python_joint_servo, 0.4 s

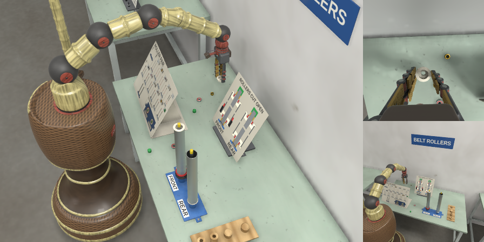R joints -32 56 16 51 0 55 4, 701 422 73, 2 0 -100, 48 -88 1, 43. Torso joints 167. Base. Camera 805 -1278 1539, -13 67 -73, 99 16 -3
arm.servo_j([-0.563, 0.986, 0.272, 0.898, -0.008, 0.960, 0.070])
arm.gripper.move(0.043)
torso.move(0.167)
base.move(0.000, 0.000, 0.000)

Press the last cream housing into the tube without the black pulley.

arm.servo_j([-0.485, 0.786, 0.310, 1.057, -0.006, 0.969, -0.011])
arm.gripper.move(0.032)
